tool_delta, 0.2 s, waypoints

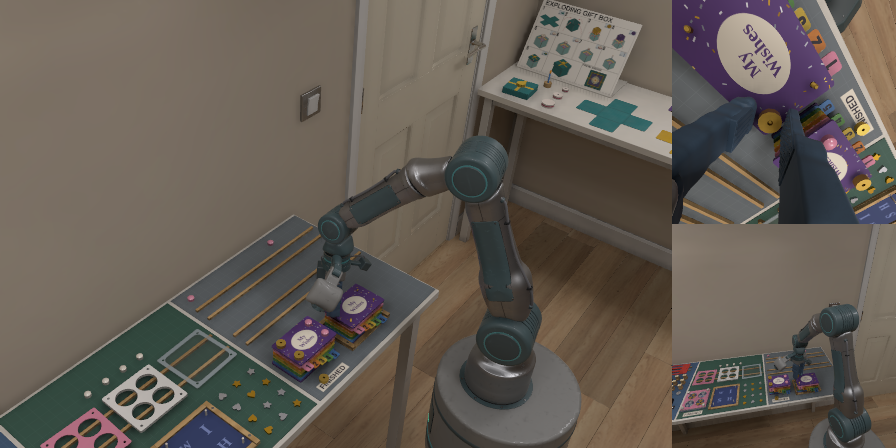R 43 1267 1298, -2 99 -13, -5 -13 -99, 30. Base. Camera 2148, 2 61 79, 100 -4 0

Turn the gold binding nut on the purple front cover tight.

R507498500500509439500 B500500500
